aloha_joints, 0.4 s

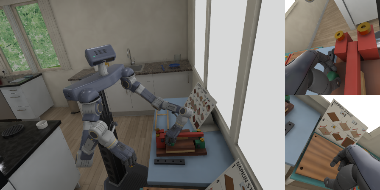R joints 73 45 -41 115 55 -105 -6, 414 -359 242, 0 0 -100, 99 17 0, 18, tips 15 24 125, 16 69 125, 7 44 74, -10 40 66, -22 39 59. L joints 2 56 -39 49 68 -101 -93, 506 6 93, 0 1 -100, 57 82 1, 19, tips 21 -33 123, 23 -65 125, 6 -69 125, -9 -40 58, -21 -41 52. Torso joints 658. Base. Camera 820 -789 887, -48 76 -43, 87 47 -13
[0.032, 0.980, -0.672, 0.850, 1.190, -1.757, -1.618, 0.20, 0.021, -0.033, 0.123, 0.023, -0.065, 0.125, 0.006, -0.069, 0.125, -0.009, -0.040, 0.058, -0.021, -0.041, 0.052, 1.274, 0.790, -0.716, 2.009, 0.952, -1.831, -0.112, 0.19, 0.015, 0.024, 0.125, 0.016, 0.069, 0.125, 0.007, 0.044, 0.074, -0.010, 0.040, 0.066, -0.022, 0.039, 0.059, 0.658, 0.000, 0.000, 0.000]

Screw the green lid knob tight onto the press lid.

[0.179, 0.727, -0.649, 1.293, 0.965, -1.509, -0.942, 0.21, 0.019, -0.033, 0.123, 0.023, -0.066, 0.125, 0.006, -0.069, 0.125, -0.009, -0.040, 0.057, -0.021, -0.041, 0.053, 1.277, 0.789, -0.715, 2.010, 0.954, -1.831, -0.114, 0.18, 0.015, 0.023, 0.125, 0.016, 0.069, 0.125, 0.007, 0.044, 0.074, -0.010, 0.040, 0.066, -0.021, 0.039, 0.059, 0.658, 0.000, 0.000, 0.000]
